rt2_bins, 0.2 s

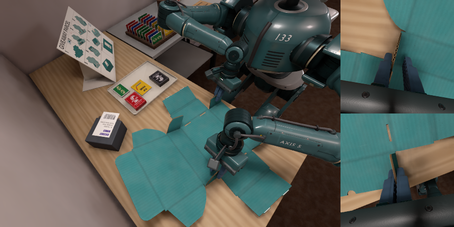R 325 -2 57, 26 -1 -96, -3 -100 1, 2. L 545 221 69, 31 15 -94, 4 -99 -14, 20. Base. Camera 690 275 617, -24 -50 -83, -81 58 -12

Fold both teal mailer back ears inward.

0 133 128 132 130 153 127 255 120 129 154 128 128 128 183 128 128 128
